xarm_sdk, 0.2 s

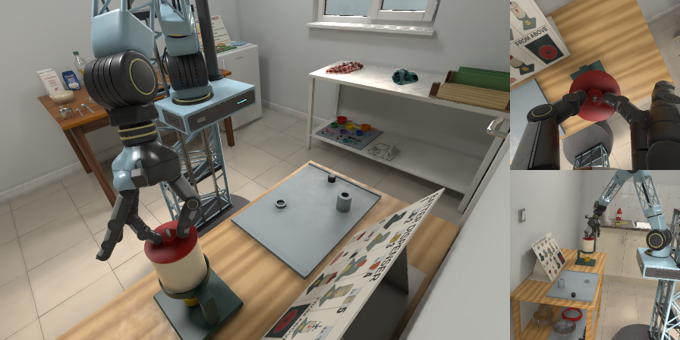R 556 -418 1036, 28 -16 -95, -54 -84 -2, 27, tips 0 -26 176, 30 109 170, 0 24 178, -30 104 171. Camera 935 -530 1418, -59 55 -59, 72 69 -7
arm.set_servo_cartesian([555.9, -418.5, 1035.7, -178.8, -18.9, -32.8])
arm.set_gripper_position(150)
arm.move_thumb(0.0, -26.4, 176.0)
arm.move_index(30.3, 108.7, 169.8)
arm.move_middle(0.0, 23.8, 177.9)
arm.move_ring(-30.3, 104.1, 171.2)

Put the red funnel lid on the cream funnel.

arm.set_servo_cartesian([555.9, -418.5, 1036.6, -178.7, -18.4, -32.8])
arm.set_gripper_position(65)
arm.move_thumb(0.0, -24.4, 175.0)
arm.move_index(30.3, 111.7, 167.8)
arm.move_middle(0.0, 20.8, 176.9)
arm.move_ring(-30.3, 104.2, 171.1)
